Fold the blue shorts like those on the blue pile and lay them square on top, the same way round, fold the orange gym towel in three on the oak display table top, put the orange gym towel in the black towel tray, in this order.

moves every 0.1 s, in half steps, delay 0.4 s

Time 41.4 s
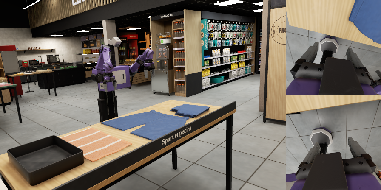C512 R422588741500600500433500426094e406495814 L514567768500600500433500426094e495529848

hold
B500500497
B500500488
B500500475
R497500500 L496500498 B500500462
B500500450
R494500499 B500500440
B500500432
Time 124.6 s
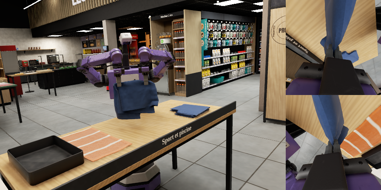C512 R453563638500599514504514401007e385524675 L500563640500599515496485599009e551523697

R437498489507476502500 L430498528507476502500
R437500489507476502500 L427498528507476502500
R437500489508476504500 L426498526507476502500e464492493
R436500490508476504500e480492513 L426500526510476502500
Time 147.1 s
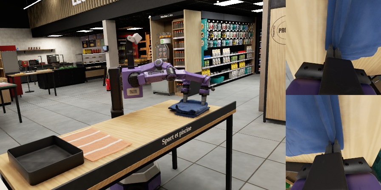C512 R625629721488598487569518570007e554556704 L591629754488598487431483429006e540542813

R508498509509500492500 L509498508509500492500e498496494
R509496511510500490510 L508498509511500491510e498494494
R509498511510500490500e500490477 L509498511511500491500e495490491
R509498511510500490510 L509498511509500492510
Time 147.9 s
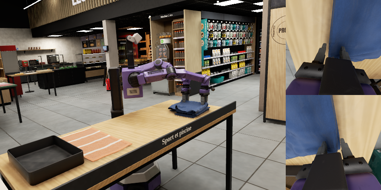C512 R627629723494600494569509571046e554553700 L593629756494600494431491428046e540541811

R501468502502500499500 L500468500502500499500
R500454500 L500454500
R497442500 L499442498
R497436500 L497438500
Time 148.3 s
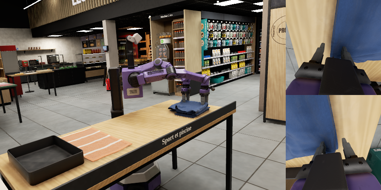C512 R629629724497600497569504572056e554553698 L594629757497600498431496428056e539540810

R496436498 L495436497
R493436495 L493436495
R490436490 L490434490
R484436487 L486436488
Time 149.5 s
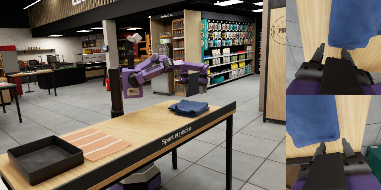C512 R625603721498600498569503572056e549536692 L591603754498600498431497428056e533526811

hold
hold
R496500498500504500500 L498500501
R491500495500506500497 L495500504500498500500
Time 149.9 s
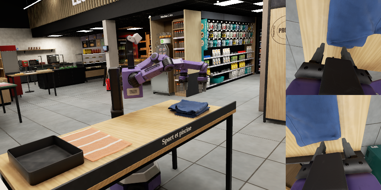C512 R624601720497600498569503572056e548534690 L589601753498600498431497428056e532525811

R481500489500512500500 L493500508500496500500
R475500484500516500500 L490500513500494500500
R465502479500524500500 L485500517500492500500
R457502475500528500492 L483498521500490500497
R449504472500534500500e466466448 L482498525500488500500
R444506468499538498495 L478500527500486500500
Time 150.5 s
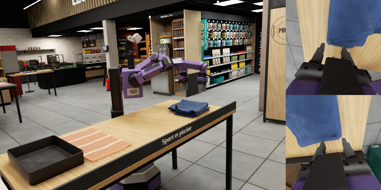C512 R623601719497600498571503570056e547533689 L589601754498600498431497427056e532525811

R438508468500542497500 L475500533500484500500
R437510466502544499496 L472500535500482500500
R435512467502544499500 L470498539502482499500
R437514469500546500495 L468498541502482499497
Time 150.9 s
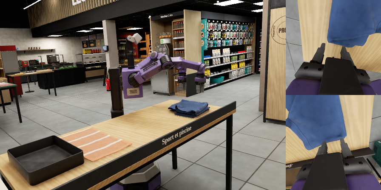C512 R617601716498600498581503559045e543528683 L587601757498600498435497424053e531522814

R439516469500546500500 L468500541502482499497
R442518472500546500495 L470500539500480500500
R445520473500546500500 L468500541501480502500
R444520475500546500495 L470500539501480502500
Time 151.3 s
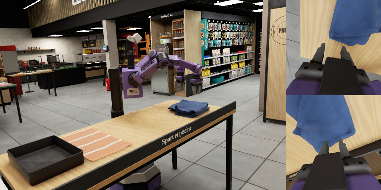C512 R607603710499600499592502539036e536523674 L583601762498600498442497418053e528517819

R447522476500546500500 L468498541501480502500
R448522477500544500495e467482481 L468500541500480500500e475478530
R450522479500544500500 L468500541500480500500e474480531
R452524482500544500496 L470500539500482500497e473480530
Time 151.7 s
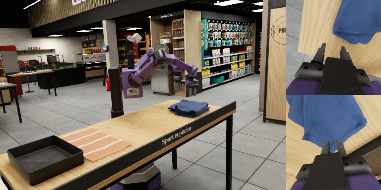C512 R598606706499600499599501514026e530518670 L578601768499600498451498413050e523512823

R453524483500544500500 L470500539500482500500e472480525
R455526485500544500497 L470498542503480500500e470480524
R455530485499542498500 L468498541503480500500e469480522
R456538484500538500500 L468498541503480500500e469480522
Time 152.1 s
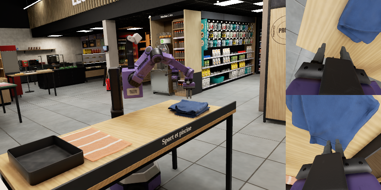C512 R589609702499600500599501489016e524515667 L573601775499600498461498408050e519508828

R458546485500534500500 L468500541500482500500e468480521
R459552484500534500500 L470500539500482500500e468482521
R462554487500534500500 L470500539500480500500
R463554492500534500503 L470500539500480500500
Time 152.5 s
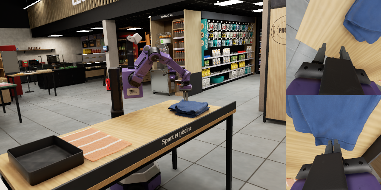C512 R582613699500600500594500466008e520512666 L568601781499600499471499404047e514505832

R465548498500532500503 L468500541500480500500
R468542502500530500496 L468500541501480502500
R472532507500522500500 L470500539503482500500
R474524513 L470500539503482500500
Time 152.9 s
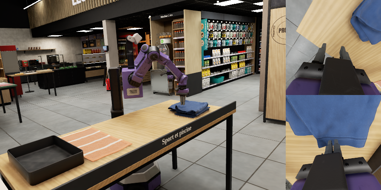C512 R576621697500600500586500448008e520511667 L563601787500600499481499402047e509502835

R475518517 L472500538500482500500
R475514520 L473500534500484500500
R478510520 L477498529500486500500
R479508519 L480500526500488500500
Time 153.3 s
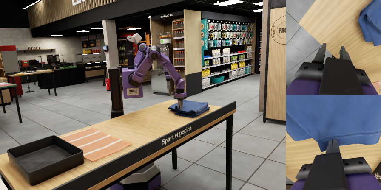C512 R570628697500600500576500435002e522510671 L558601794500600499492499400047e504499838

R483508517 L483500521500488500500
R486506514 L487500518500490500500
R488504510 L488500514
R491504508 L493498511501496502500
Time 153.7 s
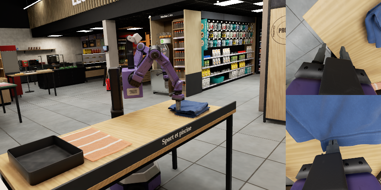C512 R567631700500600500574500433002e523509674 L554601799500600499501499400047e498497840

R494502505 L495500507
hold
hold
hold
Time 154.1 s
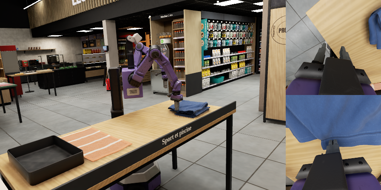C512 R564632702500600500574500433002e523508676 L552601802500600499507499400047e495497842

hold
hold
R498502501
R498506501
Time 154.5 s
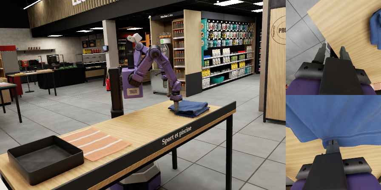C512 R563632702500600500574500433002e523508677 L551601803500600500508500400047e495496842

R498508501
R498510501
R500510503
R498512504
hold
R498508501
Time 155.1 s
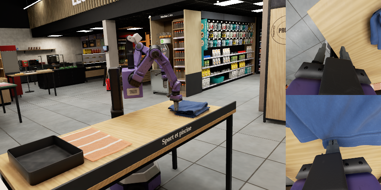C512 R563633703500600500574500433002e523508677 L551601803500600500508500400047e495496842

hold
hold
hold
R498498501
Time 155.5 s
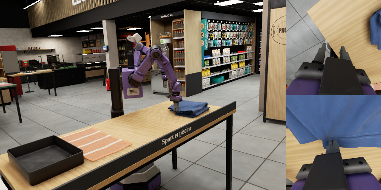C512 R563634703500600500574500433002e525509678 L551601803500600500508500400047e495496842

R498492501498502501500
R498484501
R500476500500504500500
R500466500
R500458500501504502500
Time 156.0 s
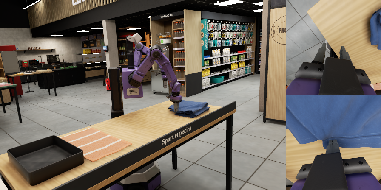C512 R563635703500600500574500433002e525509678 L551601803500600500508500400047e495496842

R499452498501504502500e465484479
R500450500500508500500e465484482
R500452503500516500500 Le499502506
R498454507500524500508
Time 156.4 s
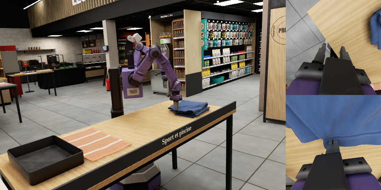C512 R563631703500600500573500432002e522507678 L551601803500600500508500400047e495496842

R497454512500530500500
R497454518498532501510
R496456527498534501500
R493458533500534500507
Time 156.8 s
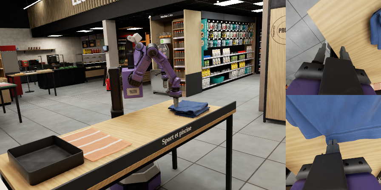C512 R563624703500600500570500429002e517504675 L551601803500600500508500400047e495496842

R491460540500534500500
R491460546500534500507
R488462553501534502500
R489462557501534502507
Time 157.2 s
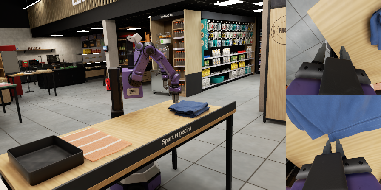C512 R562617705500600500557500418018e512501678 L551601803500600500508500400047e495497842

R489464563500532500500
R487466567500532500507
R485470568500532500500
R485472568500530500500
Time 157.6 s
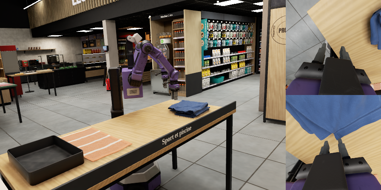C512 R561610712500600499541500409032e507497684 L551601803500600500508500400047e495497842

R488478561501526502500
R488482553501522502500
R491488540501516502500
R494490528500512500500
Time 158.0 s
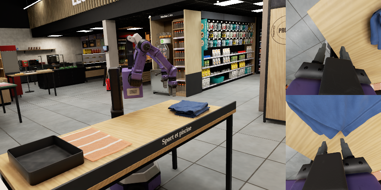C512 R559605722500600499524499403046e504494692 L551601803500600500508500400047e495497842

R497494518
hold
hold
hold
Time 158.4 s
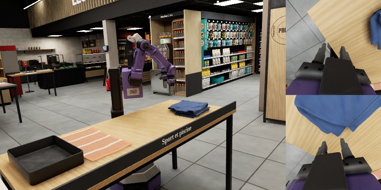C512 R557601731499600500511500401046e502493698 L551601803500600500508500400047e495497842

hold
R500496500 L500496500
R500486500e504486492 L500486500e498484501
R500472500e504470492 L500470500e498470501
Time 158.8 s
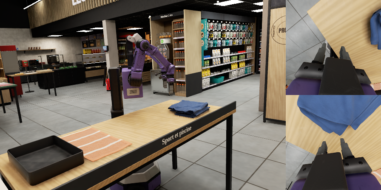C512 R557601734500600499508499400046e501493700 L551601803500600500508500400047e495497842

R500454500e502454493 L500454500e498454501
R499440498e495446497 L500438500e494446502
R499434498e493442498 L498434501e491442502
R500436500e496442498 L500436500e494442502
R500442500e499444498 L500442500e498442501
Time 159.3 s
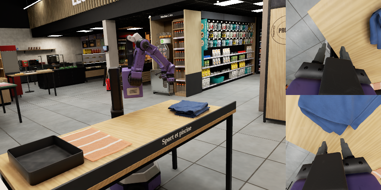C512 R557599734500600499508500400046e501491699 L551599803500600500508500400047e495495842

R500446500e500444500 L500446500e500444500
R500446500e500444500 L500446500e500444500
R500446500e500444500 L500446500e500444500
R498444501e500444500 L500446500e500444500
